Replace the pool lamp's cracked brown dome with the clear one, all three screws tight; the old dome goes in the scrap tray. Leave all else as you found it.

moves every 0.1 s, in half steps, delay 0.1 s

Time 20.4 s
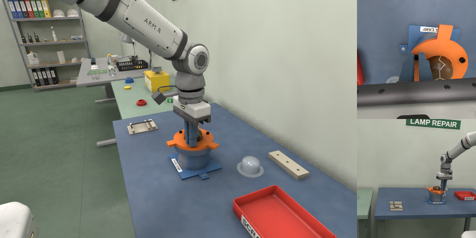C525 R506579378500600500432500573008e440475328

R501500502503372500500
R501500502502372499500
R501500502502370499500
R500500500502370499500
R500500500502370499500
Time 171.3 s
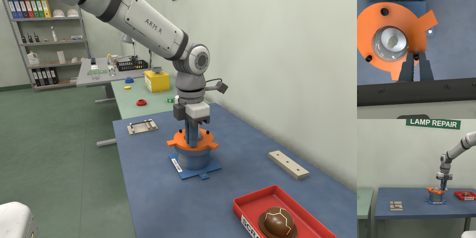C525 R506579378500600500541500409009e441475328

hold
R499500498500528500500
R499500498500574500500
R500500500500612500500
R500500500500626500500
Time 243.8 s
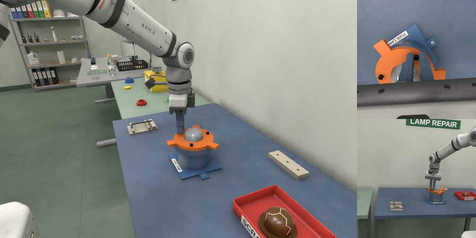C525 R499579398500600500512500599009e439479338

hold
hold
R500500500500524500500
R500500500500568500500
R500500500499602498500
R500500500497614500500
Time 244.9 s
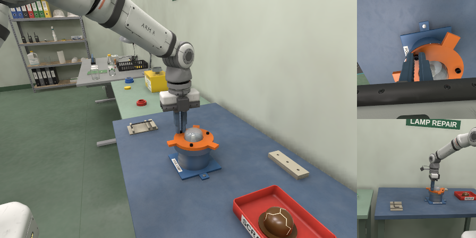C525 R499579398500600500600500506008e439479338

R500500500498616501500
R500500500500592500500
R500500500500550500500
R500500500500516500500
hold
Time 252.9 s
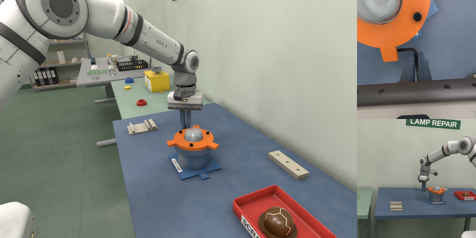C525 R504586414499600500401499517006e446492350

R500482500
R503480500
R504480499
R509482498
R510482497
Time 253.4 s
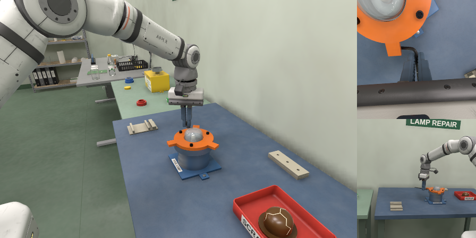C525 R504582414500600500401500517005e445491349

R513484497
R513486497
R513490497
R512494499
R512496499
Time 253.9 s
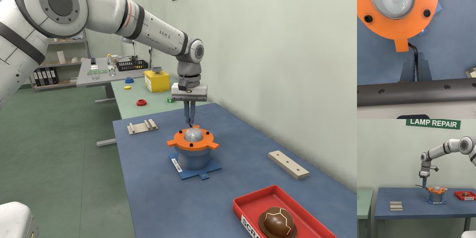C525 R508579413499600500401499517006e447492348

R509496498
R506498498
hold
hold
hold
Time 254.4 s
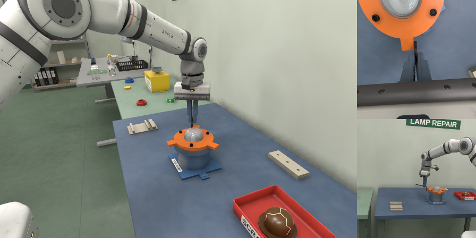C525 R509578413500600500401500517005e447492348

R498500501500500500490
hold
hold
R499498498
hold
hold
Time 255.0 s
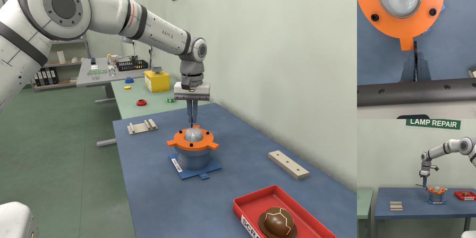C525 R509578413500600500401500517004e447492348

R496492501
R491484502500496500500
R488464501500484500500
R489448496500464500500
R487438477502432499500
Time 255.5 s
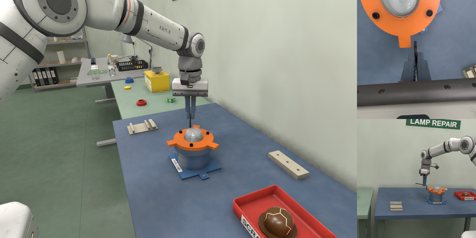C525 R507572413500600500400500505004e445490347

R482444451502402499500
R480464416502386499500
R481486388500382500500
R484498375500382500500
R486502381500388500500
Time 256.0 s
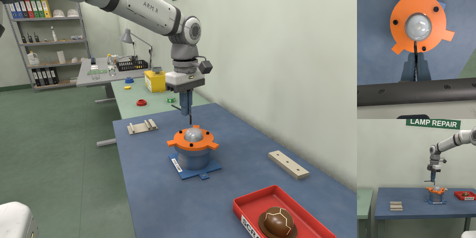C525 R503564392500600501437501423004e437475332

R490514409500404500500
R493526442498424501500
R497522474498454501500
hold
hold
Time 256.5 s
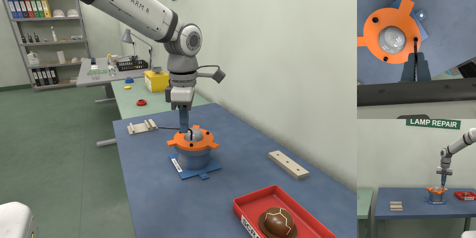C525 R502568378500600500487500401004e435471325

hold
hold
R502506503500524500500
R502512506500546500500
R503516508499554498500
R503514508499546498500
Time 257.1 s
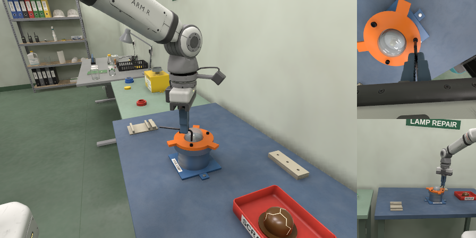C525 R502570379500600500467500405004e436472326

R501510504500528500500
R500508503500512500500
R498506501
R498506501
R498508501
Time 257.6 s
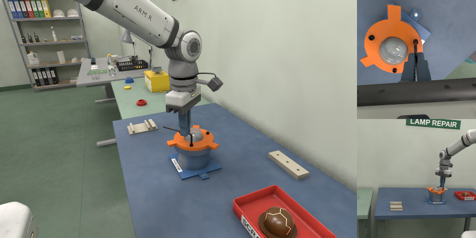C525 R502572380500600500451500413004e436473327

R498506501
hold
hold
R502504503501528502500
R506502508501558502500
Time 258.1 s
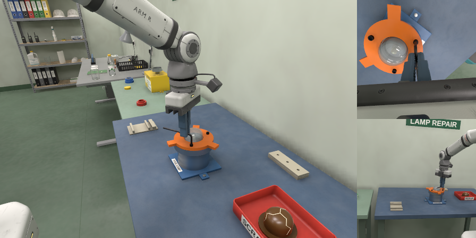C525 R502572380501600499451500413004e436473327

R509502508501574502500
R512502509501576502500
R498500497500478500500
hold
hold
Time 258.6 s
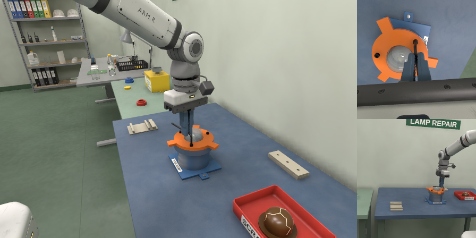C525 R503572381501600499433500426004e437473328

hold
hold
R502500499500496500511
R500500500
R495502504
R487502510
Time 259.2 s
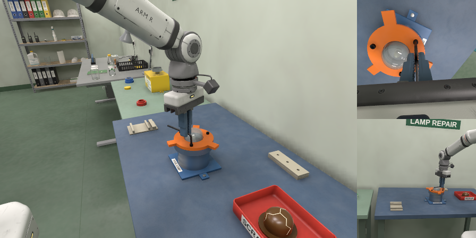C525 R502573381501600500435500424015e437473328

R478500517
R474500523501500502500
R476502521
R482502516
R489500509
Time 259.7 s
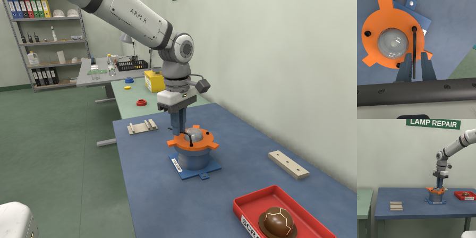C525 R497573386500600500435500424015e435473329

hold
hold
hold
R500500500500500500485
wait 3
R498500497
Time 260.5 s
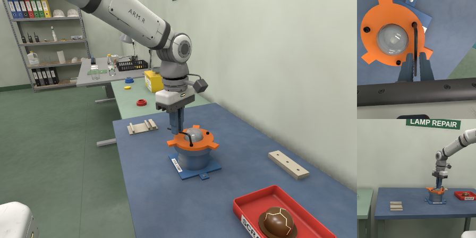C525 R497573386500600500435500424006e434473329

hold
R500502500498504501500
R502502503498512501500
R508502507497520500500
R510500510500526500500
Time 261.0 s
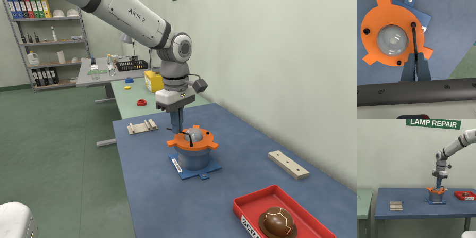C525 R497573387500600500430500428004e435473330

R512500509500528500500
R511500507500526500500
R512502509500528497500
R515502509500530497500
R515502509500530497500
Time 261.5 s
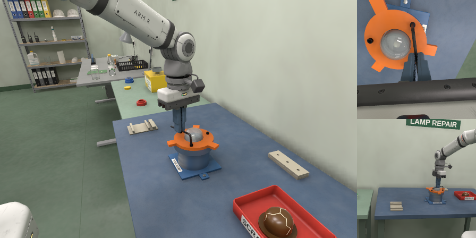C525 R499573388499600500417499445004e437475331

R516502510500532497500
R517502509500532497500
R517502509500530497500
R518502506500530497500
R518502506500530497500
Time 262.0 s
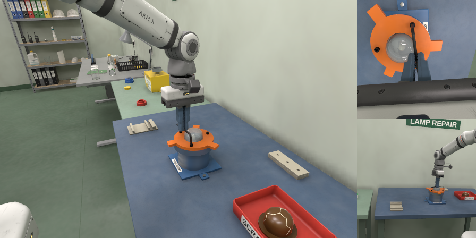C525 R501573389499600500406499466004e439476333

R518502506500532497500
R519502505499532498500
R519502505499532498500
R521504504500532497500
R521504504500532497500
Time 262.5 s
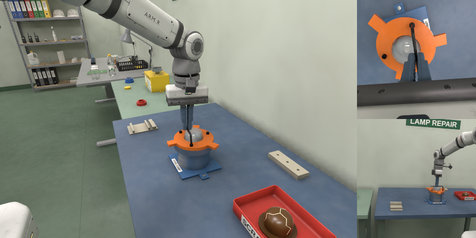C525 R504573390498600500401498489004e441478334

R520504502499530496500
R521504501499530496500
R521504501499532496500
R523504500500532497500
R522504498500532497500
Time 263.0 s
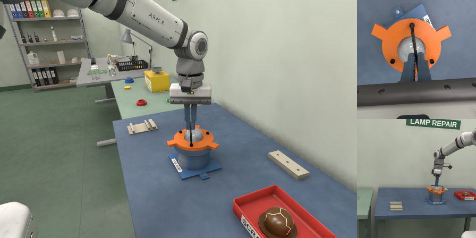C525 R507573390499600500401499512004e442479334

R522504498499532496500
R522504498498532497500
R523504497498532497500
R522504496500534497500
R522504496500534497500
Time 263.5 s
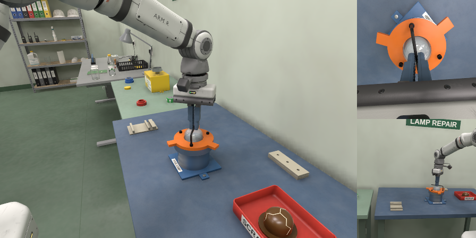C525 R510572390499600500406499534005e444480334

R523506494499532496500
R522506493499532496500
R524506492498534497500
R523506490499534498500
R523506490498534497500
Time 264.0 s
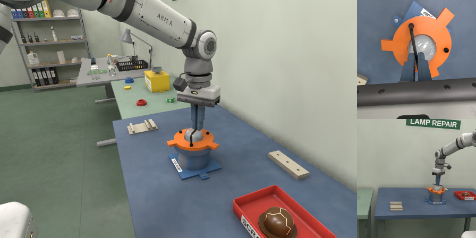C525 R512572388498600500417499556005e445481334

R521506488498532497500
R523506487498532497500
R522506486498534497500
R523506484498534497500
R520506484498534497500
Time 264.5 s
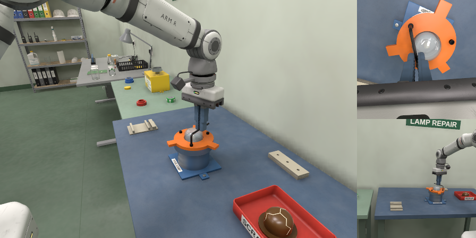C525 R514572387499600501432499573006e446481333

R522508483498534497500
R521508481496534498500
R521508481496534498500
R520508480496532498500
R518508478496534498500
